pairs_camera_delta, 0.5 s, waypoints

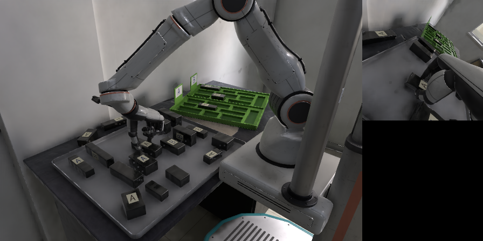R -143 86 985, 0 88 47, 55 -39 74, 22, tips 21 36 176, 22 96 178, 9 62 102, -14 57 91, -30 56 82. Camera 573, 0 -89 -46

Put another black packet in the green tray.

position x=+1 y=-34 z=-14 rotation rx=+0.0 ry=+0.3 rz=-0.2 grip=-15 thumb thumb_x=+3 thumb_y=+34 thumb_z=-11 index index_x=+5 index_y=-33 index_z=-11 middle middle_x=+0 middle_y=+0 middle_z=-8 ring ring_x=+0 ring_y=+1 ring_z=-8 little little_x=+1 little_y=+2 little_z=-7
